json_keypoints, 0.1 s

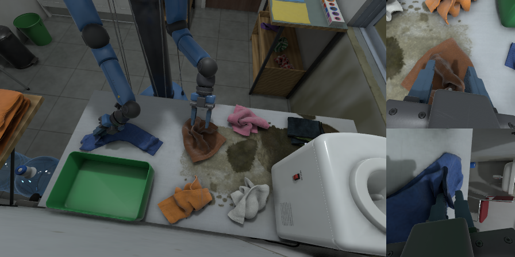R 530 -104 786, 35 -76 -55, 23 -50 84, 16. L 463 358 888, 71 0 -71, -12 -98 -12, 50. Base. Camera 824 367 1540, -45 -5 -89, -14 99 2
{"right": {"points": [488.3, -12.4, 851.7, 525.9, -94.6, 770.8, 534.2, -112.7, 801.0]}, "left": {"points": [378.3, 358.5, 973.0, 459.0, 324.0, 884.0, 467.5, 392.6, 892.5]}, "base": [0.0, 0.0, 0.000]}

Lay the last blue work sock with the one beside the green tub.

{"right": {"points": [483.5, -2.4, 862.6, 520.4, -83.2, 779.9, 528.9, -101.8, 809.7]}, "left": {"points": [378.1, 358.6, 973.2, 458.8, 324.1, 884.2, 467.4, 392.7, 892.6]}, "base": [-0.1, 0.2, 0.000]}
